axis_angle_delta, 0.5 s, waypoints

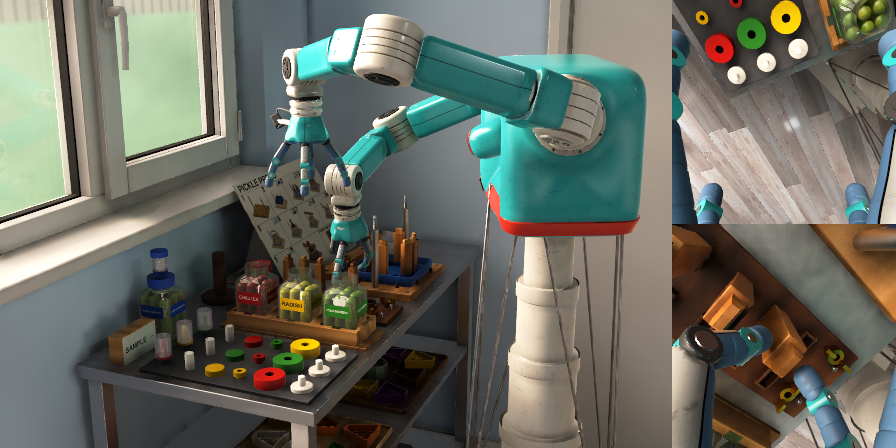R 405 -186 107, -8 -20 -98, -93 38 0, 24, tips 0 -19 123, 95 0 110, 0 18 123, -96 0 108. L 479 104 369, 0 0 -100, 0 -100 0, 126, tips 0 73 123, 73 0 123, 0 -73 123, -73 0 123. Base. Camera 346 1711 732, 5 -96 -27, -100 -5 -1

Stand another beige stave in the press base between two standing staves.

right position: 0.1 -0.1 -0.6; rotation: 0.22 -0.88 -0.41 0.1; gripper: 0.0; thumb: 0.0 1.7 -0.6; index: 0.0 0.0 -0.1; middle: 0.0 -2.0 -0.9; ring: 0.4 0.0 0.3
left position: 0.0 0.0 0.0; rotation: -0.01 -1.00 0.06 0.1
base: 0.0 0.0 0.0
